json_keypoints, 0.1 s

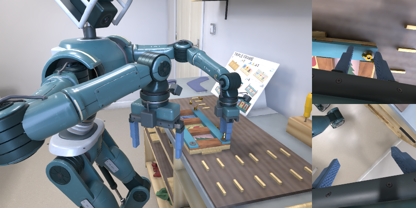R 300 -331 194, 0 0 -100, 94 -34 0, 110. L 530 -5 68, 0 0 -100, 21 -98 0, 44. Base. Camera 368 -844 515, -12 92 -36, 99 12 -2
{"right": {"points": [300.0, -331.1, 314.0, 238.8, -308.2, 194.1, 360.9, -352.9, 193.8]}, "left": {"points": [529.6, -4.4, 187.9, 536.4, -35.8, 67.9, 522.8, 26.8, 67.9]}, "base": [0.0, 0.0, 0.000]}

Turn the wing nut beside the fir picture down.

{"right": {"points": [299.6, -331.1, 314.1, 238.5, -308.2, 194.3, 360.6, -352.9, 194.0]}, "left": {"points": [505.9, -5.4, 186.9, 512.2, -37.2, 67.0, 498.7, 25.6, 66.8]}, "base": [-0.1, 0.0, 0.000]}
